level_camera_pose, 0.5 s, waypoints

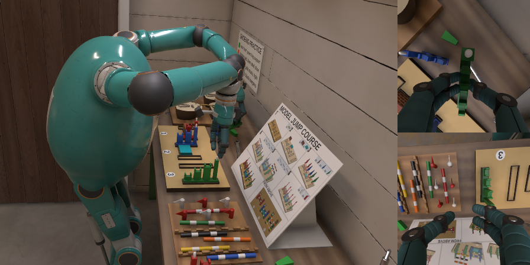R 105 500 963, 0 100 0, -16 0 99, 28, tips 0 -23 146, 12 22 146, -12 22 147. L 192 565 1367, 11 98 14, 79 -1 -61, 6, tips 0 12 145, 12 -11 146, -12 -11 146. Base. Camera 685, 4 42 90, 100 -9 0
R526625491500600500484500599028t500500500i500500500m500500500 L548641592511598514579499439006t500500500i500500500m500500500 B500500500

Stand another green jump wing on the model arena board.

R526625491500600500484500599029 L523642550518598505536499407000t500486494i500510496m500512495
